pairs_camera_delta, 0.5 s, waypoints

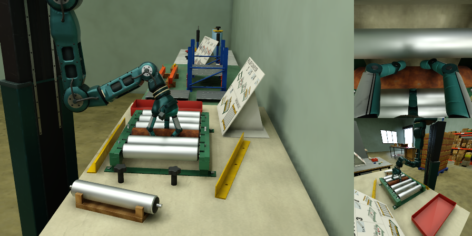R -43 71 1318, -2 93 38, -82 -23 53, 48, tips 0 -27 149, 23 13 149, -37 21 153. Base. Camera 551, 1 -95 -32

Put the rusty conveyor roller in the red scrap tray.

position x=+1 y=-25 z=-7 rotation rx=+0.2 ry=+0.1 rz=-0.2 grip=-22 thumb thumb_x=+0 thumb_y=+19 thumb_z=-8 index index_x=-26 index_y=-14 index_z=-13 middle middle_x=+42 middle_y=-24 middle_z=-21 | base forward=+0 left=+0 turn_left=+0.0
